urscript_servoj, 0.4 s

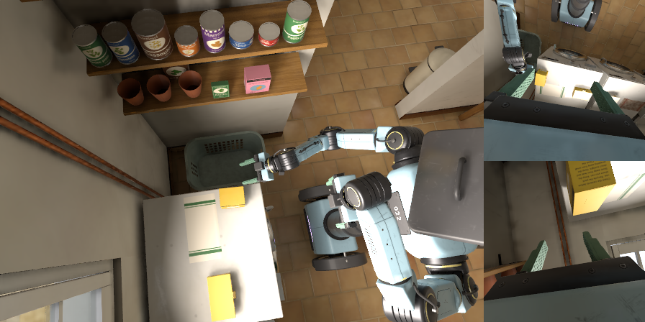R joints 24 25 -16 110 12 -72 24, 578 -261 193, 82 0 -57, 0 100 0, 70. L joints 128 0 -80 67 -56 111 -103, 353 -52 550, 0 0 -100, 0 100 0, 110. Torso joints 381. Camera 640 10 1355, -5 -27 -96, -99 15 1
servoj([0.4168, 0.4346, -0.2879, 1.9175, 0.2086, -1.2621, 0.4127]) # right
rq_move(94) # right
servoj([2.2427, -0.0074, -1.3989, 1.1649, -0.9780, 1.9432, -1.7936]) # left
rq_move(0) # left
set_torso([0.381])

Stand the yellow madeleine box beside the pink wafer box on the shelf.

servoj([0.3499, 0.3277, -0.3752, 1.9033, 0.0227, -1.2240, 0.4920]) # right
rq_move(9) # right
